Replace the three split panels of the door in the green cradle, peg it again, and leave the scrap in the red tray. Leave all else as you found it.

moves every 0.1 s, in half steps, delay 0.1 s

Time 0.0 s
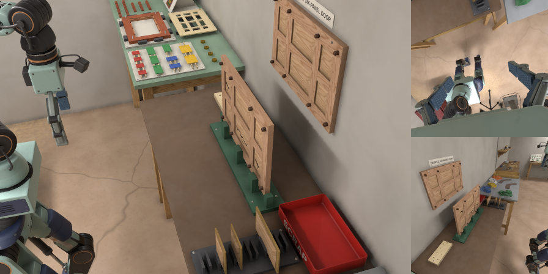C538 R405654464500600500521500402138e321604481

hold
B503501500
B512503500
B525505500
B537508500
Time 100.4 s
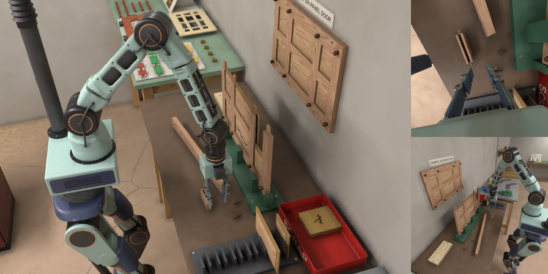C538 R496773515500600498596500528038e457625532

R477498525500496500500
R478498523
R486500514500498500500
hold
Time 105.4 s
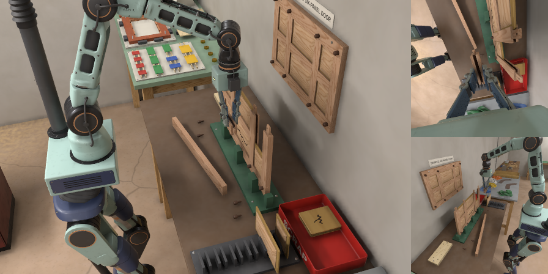C538 R510699532501600497596500528017e425606539

R590462522e579542526
R592496524
R573532521
R548554514
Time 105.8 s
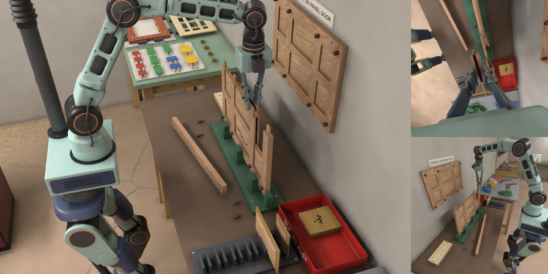C538 R528690537500600497596501527017e440614543

R523556506
R507544501
R498524499
R498508499
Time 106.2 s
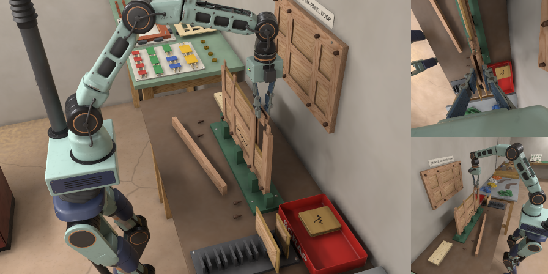C538 R534700538500600497596500527017e447619545

hold
hold
R502506501
R502510501499502502500
R500514500
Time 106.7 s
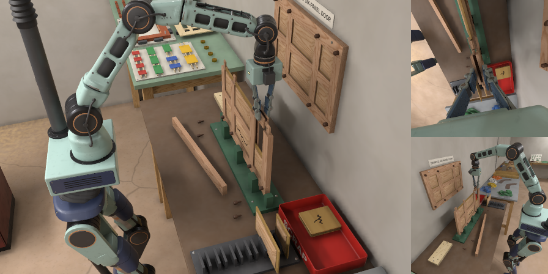C538 R534702538501600497596500527017e447619545

R501516498
R500516500
R500514500
R500508500
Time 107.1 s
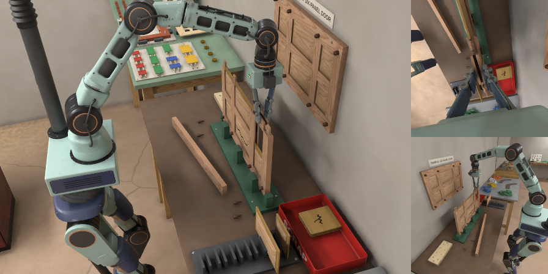C538 R535705538500600497596501527017e448620545

hold
hold
R500514500
R500530500
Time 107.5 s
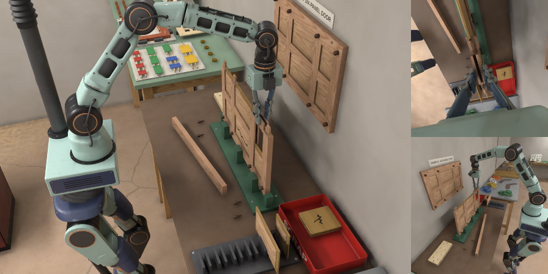C538 R535706538500600497596501527017e448620545

R500552500
R500566500
R500576500
R500578500
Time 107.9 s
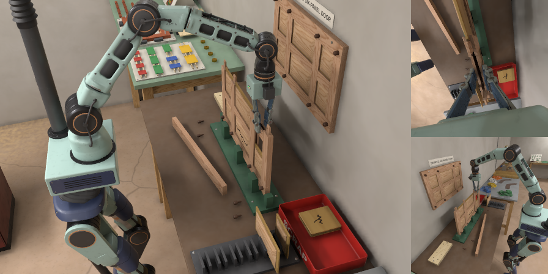C538 R535716538500600497596501527017e451622546

R500568500e518518512
R500554500
R500538500
R500526500500500500520
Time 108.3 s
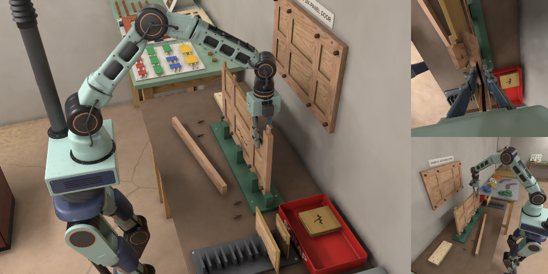C538 R535732538500600497596501527017e455626547

R500512500
hold
hold
R500500500
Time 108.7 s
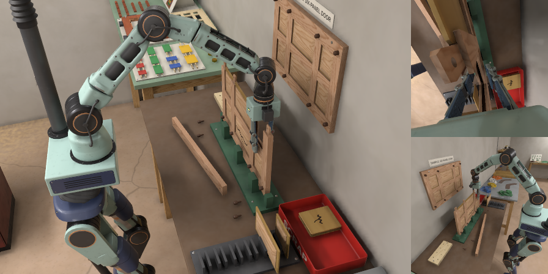C538 R535735538500600497596501527038e456627548

hold
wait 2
R500482500
R502460501500500500486
R506432505
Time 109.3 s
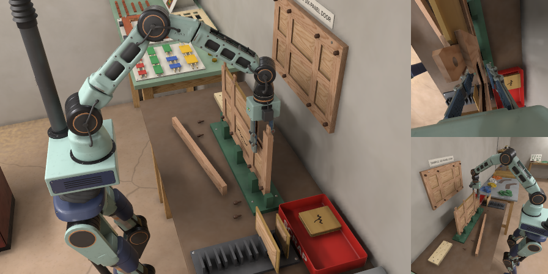C538 R535734539500600497596501527038e455627548

R514414509
R528404510
R542406506
R549422488
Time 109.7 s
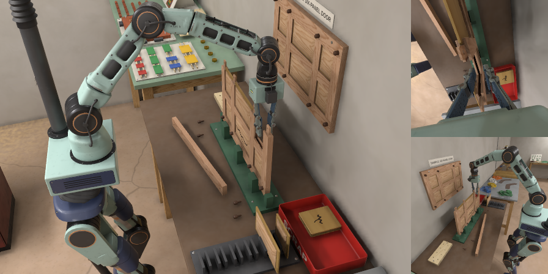C538 R538716540500600497596501527024e453624546

R550438464
R543468432
R537492408
R527514398e531530459
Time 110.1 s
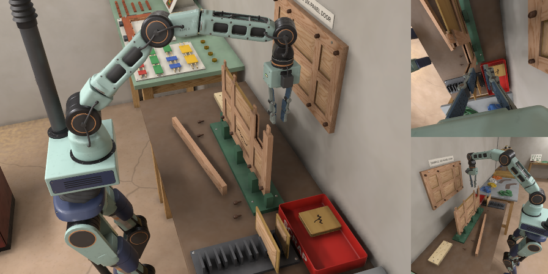C538 R548702533500600496596501527024e460630541

R516530399
R506544401
R499552406
R494560410
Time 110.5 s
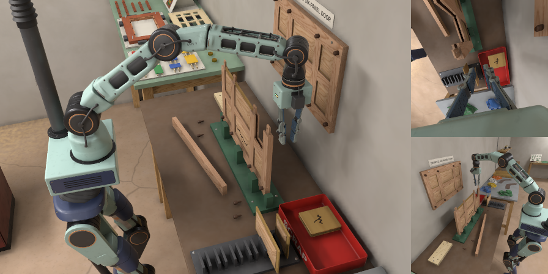C538 R551708511499600497596501527024e466635532

R490566414
R488568420
R487572425
R484580428
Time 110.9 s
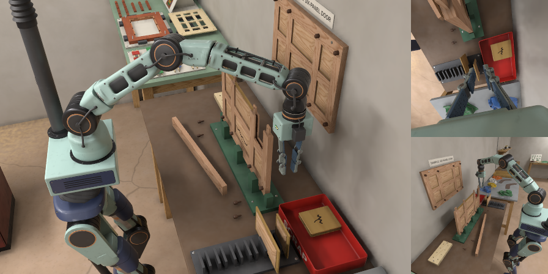C538 R549722492499600497596501527024e468639524

R485584433501500498500
R488584446e513528477
R489584457
R493570474
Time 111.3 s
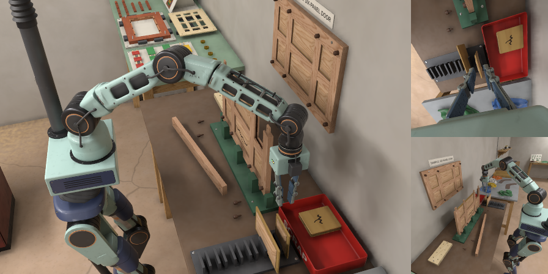C538 R546740478500600498596501527024e470644516

R496548486
R500522497
hold
hold
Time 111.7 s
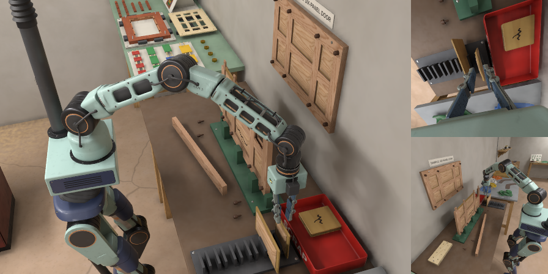C538 R545751474500600498596501527024e473649514

hold
R500516497
R501532496498500499500
R503536497
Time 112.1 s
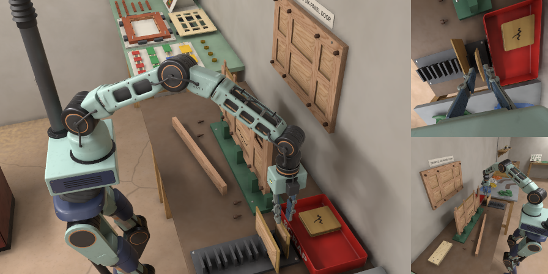C538 R545752474500600497596501527024e473649514

R500530500
R500518500
hold
hold
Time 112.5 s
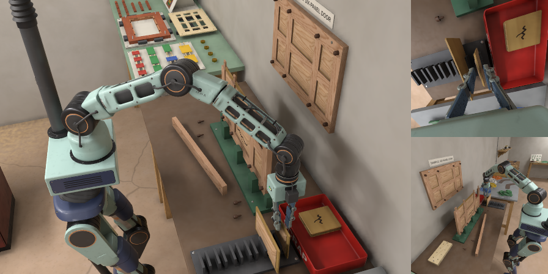C538 R545759474500600497596500527024e474652514

R500500500500500500476
hold
hold
hold
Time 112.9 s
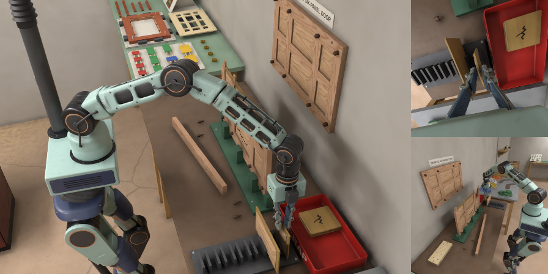C538 R545759474501600497596500527010e474652514

hold
hold
hold
hold
R500480500
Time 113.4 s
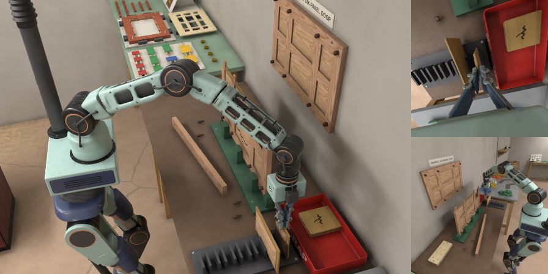C538 R545759474501600497596500527004e474652514

R500460500
R499432502
R498412506
R493398518
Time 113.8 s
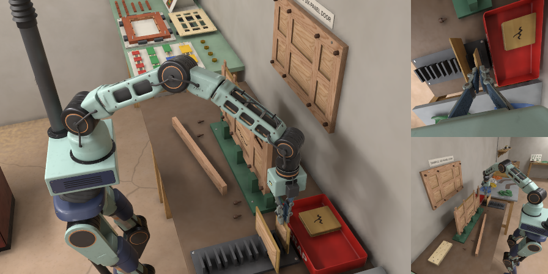C538 R545751474501600497596500527004e472648514

R489400530e473452527
R487404541
R485406550
R481410554
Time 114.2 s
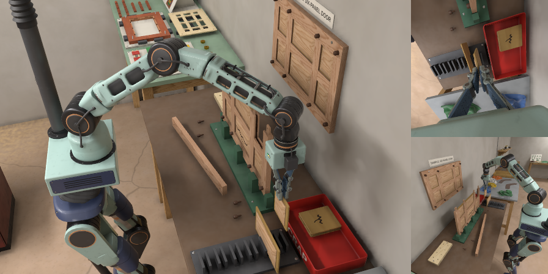C538 R543729480501600497596500527004e466637519

R480410559
R482412560
R482414560
R480418562
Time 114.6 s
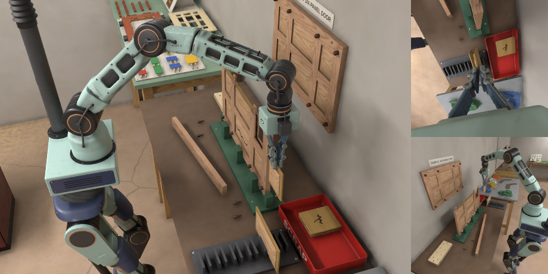C538 R539709492501600496596500527004e457626526

R481416564
R482418563
R484418564e474480528
R484422570
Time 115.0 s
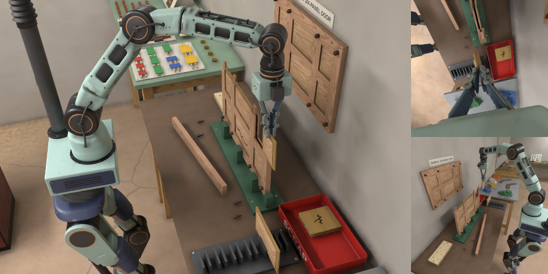C538 R535691506501600496596500527004e449619531

R487426575499500502500
R491434580
R496448587
R503470591
